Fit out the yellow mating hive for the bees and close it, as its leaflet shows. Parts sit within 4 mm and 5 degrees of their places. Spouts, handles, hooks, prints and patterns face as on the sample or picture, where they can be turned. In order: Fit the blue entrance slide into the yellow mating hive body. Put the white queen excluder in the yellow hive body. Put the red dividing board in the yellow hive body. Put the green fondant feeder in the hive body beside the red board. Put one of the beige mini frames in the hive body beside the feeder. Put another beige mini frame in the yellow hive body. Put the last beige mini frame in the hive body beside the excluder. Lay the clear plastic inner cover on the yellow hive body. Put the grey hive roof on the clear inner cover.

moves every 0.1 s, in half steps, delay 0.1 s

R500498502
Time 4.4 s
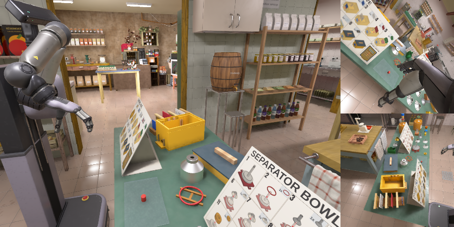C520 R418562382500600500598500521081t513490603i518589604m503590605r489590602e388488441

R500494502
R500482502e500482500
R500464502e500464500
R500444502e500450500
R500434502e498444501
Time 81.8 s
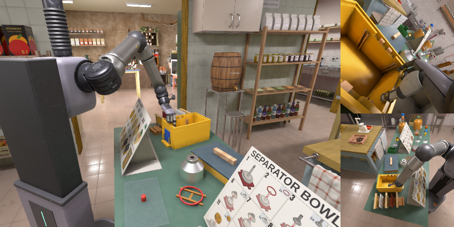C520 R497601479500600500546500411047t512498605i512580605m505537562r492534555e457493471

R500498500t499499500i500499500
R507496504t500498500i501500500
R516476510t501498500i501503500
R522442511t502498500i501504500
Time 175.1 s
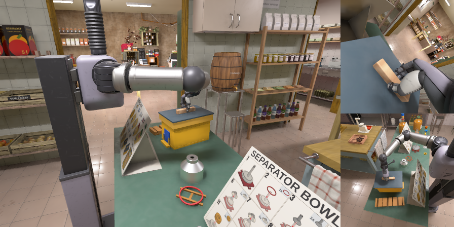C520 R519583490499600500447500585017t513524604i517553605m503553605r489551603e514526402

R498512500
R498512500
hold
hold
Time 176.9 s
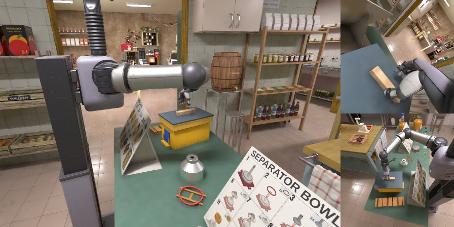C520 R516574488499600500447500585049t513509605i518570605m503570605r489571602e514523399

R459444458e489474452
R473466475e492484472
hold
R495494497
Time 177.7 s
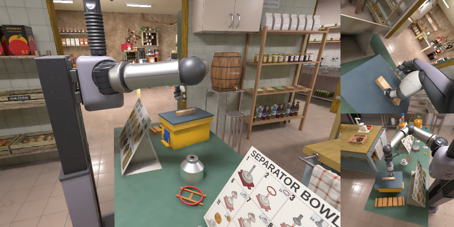C520 R510565481499600500447500585050t513508605i518570605m503571605r489571602e512518390

hold
hold
hold
hold
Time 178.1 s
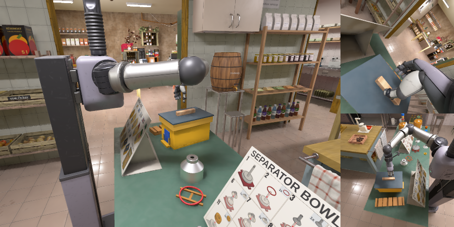C520 R510565481499600500447500585050t513508605i518570605m503571605r489571602e512518390

done
